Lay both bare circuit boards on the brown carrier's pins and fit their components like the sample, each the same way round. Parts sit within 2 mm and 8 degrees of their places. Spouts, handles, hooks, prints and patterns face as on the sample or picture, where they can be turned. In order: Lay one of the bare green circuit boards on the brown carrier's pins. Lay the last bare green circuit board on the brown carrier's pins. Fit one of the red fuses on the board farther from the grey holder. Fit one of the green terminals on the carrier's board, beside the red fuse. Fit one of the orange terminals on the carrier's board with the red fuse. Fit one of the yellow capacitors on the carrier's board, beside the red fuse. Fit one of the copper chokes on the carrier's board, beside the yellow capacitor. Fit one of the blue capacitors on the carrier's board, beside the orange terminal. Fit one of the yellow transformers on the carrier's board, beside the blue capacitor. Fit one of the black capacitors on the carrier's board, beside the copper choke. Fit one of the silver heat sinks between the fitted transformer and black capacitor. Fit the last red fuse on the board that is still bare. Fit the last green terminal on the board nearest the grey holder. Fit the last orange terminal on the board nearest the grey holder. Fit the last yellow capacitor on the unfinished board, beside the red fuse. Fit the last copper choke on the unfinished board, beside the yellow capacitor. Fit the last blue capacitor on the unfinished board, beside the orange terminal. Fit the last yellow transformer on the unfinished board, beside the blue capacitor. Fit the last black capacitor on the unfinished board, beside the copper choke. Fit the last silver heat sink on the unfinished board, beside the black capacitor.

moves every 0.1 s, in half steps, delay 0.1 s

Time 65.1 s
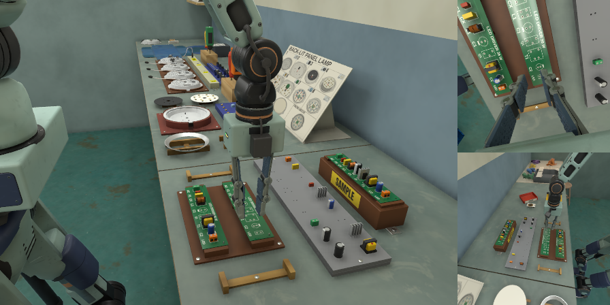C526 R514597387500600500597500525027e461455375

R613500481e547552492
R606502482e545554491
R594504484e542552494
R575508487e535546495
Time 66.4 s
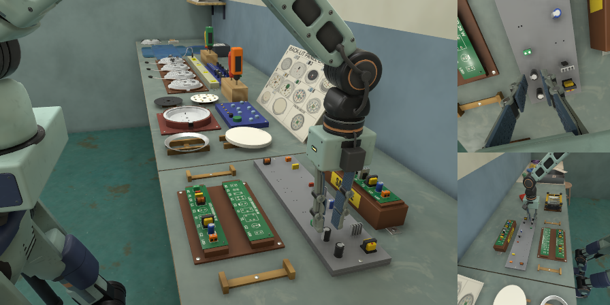C526 R547600381501600500597499525027e478475372

R500532500
R500522500
R500512500
hold
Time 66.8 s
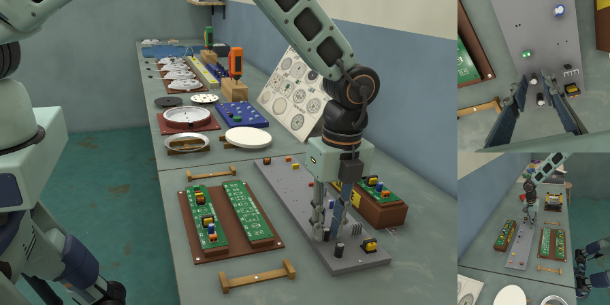C526 R547606381500600500597500525027e480479372

hold
R500498500500498500481
hold
R500500500
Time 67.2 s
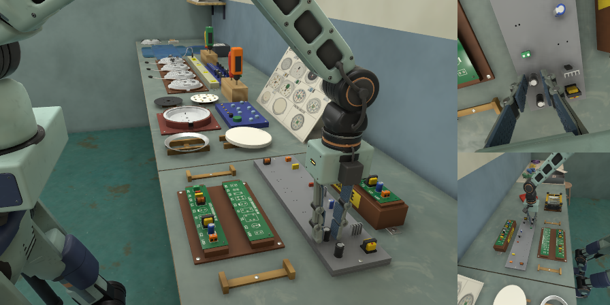C526 R547607381501600500597499525024e481479372

hold
hold
R500500500500502500494
hold
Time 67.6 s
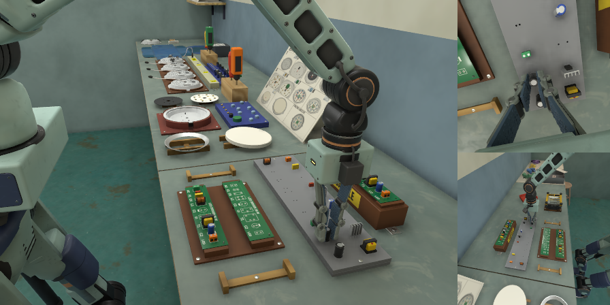C526 R547607381501600500597499526014e481479372

hold
R499486502
R495470502
R476454509
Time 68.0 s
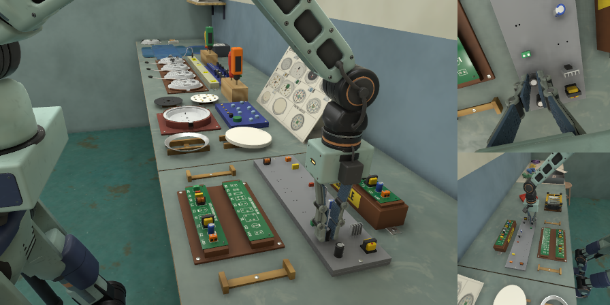C526 R547606382501600500597499525014e480478372

R452450516
R420458529
R395472537
R384486542
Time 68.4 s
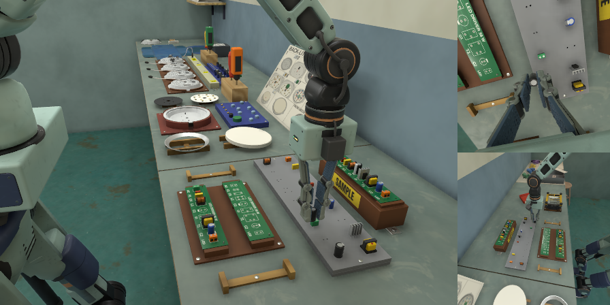C526 R537596385501600500597499525014e472466373

R379494544
R379500544
R382502543
R387508541
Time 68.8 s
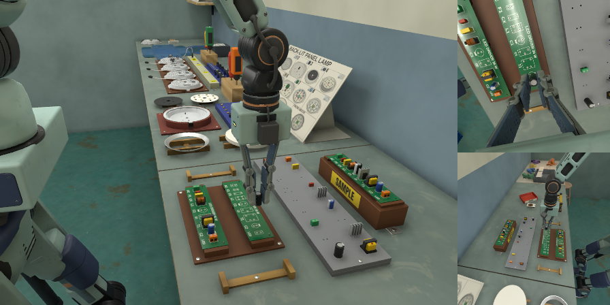C526 R511594394502600500597498525014e460453379

R397514536
R420526529
R446534520
R474534510
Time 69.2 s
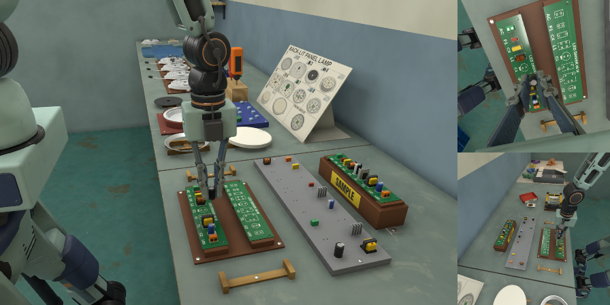C526 R489597402501600500597499525014e453448386

R492526503
R500514500
hold
hold
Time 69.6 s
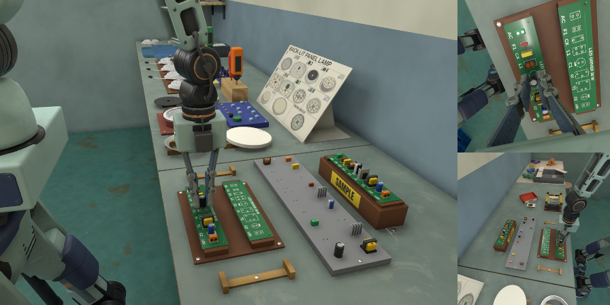C526 R486603403500600500597500525014e456451388

hold
R500502500
R500506500
R502512501
R502514501
